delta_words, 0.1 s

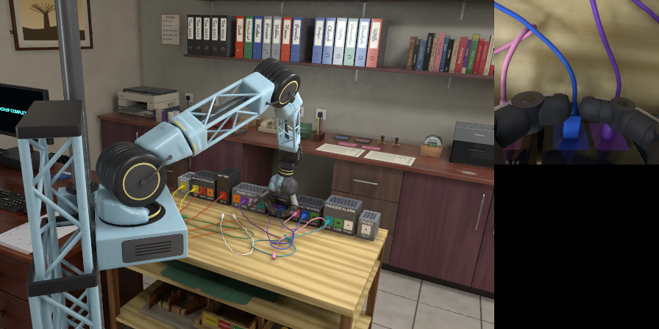R 158 723 1587, -10 99 4, -92 -11 39, 6, tips 0 -17 157, 30 121 160, 0 12 159, -30 120 160. Base. Camera 1565, 1 31 95, 100 -4 0

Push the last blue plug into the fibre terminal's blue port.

R left 1 up 2 tipaway 0 open 11t500496501i500504496m500506501r500504497 B500500500
